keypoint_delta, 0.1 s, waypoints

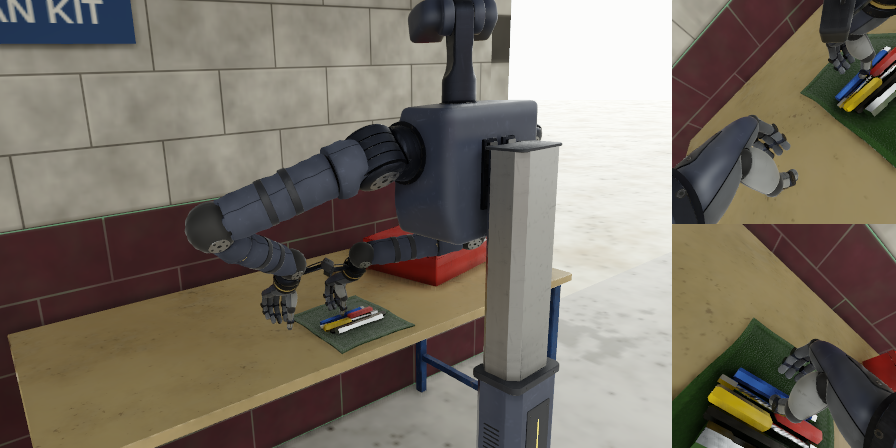R -27 656 1504, -2 100 3, -60 -3 80, 34, tips 15 22 124, 21 71 125, 4 71 125, -13 72 122, -28 74 109. L -156 599 1305, -1 100 3, 42 3 -91, 30, tips 15 -24 124, 21 -70 125, 4 -70 126, -13 -69 122, -27 -72 109. Base. Camera 697, -1 25 97, 100 4 0

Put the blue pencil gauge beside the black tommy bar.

R498507503497499503502500496t500500500i500499500m500500500r500500500l500500500 L501500499495500506499499498t500501500i500500500m500500500r500500500l500500500 B500500501
